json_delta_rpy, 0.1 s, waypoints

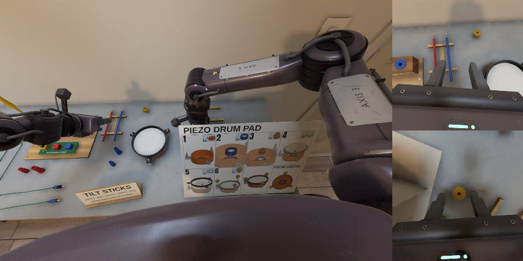R 463 -65 848, 0 0 -100, 94 34 0, 48. L 517 295 961, 65 -18 -74, -28 -96 -1, 44. Base. Camera 124 -8 1430, 53 -8 -85, -14 -99 0

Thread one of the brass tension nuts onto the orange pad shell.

{"right": {"position": {"x": -0.4, "y": 0.1, "z": -1.2}, "rotation": {"roll": 0.0, "pitch": 0.1, "yaw": 0.0}}, "left": {"position": {"x": -0.5, "y": -0.7, "z": -1.7}, "rotation": {"roll": 0.1, "pitch": 0.2, "yaw": 0.0}}, "base": {"forward": -0.4, "left": 0.8, "turn_left": 0.0}}
